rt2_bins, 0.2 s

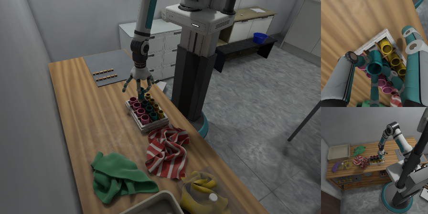R 530 91 127, 0 0 -100, 28 96 0, 31, tips 0 -23 146, 90 -29 145, 14 19 146, -14 20 146, -89 -29 145. Base. Camera 1054 738 769, -54 -50 -68, -71 70 5

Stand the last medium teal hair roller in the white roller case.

0 128 128 117 128 128 128 228 128 128 128 128 128 128 128 128 128 128 128 128 128 128 128 128 128 128
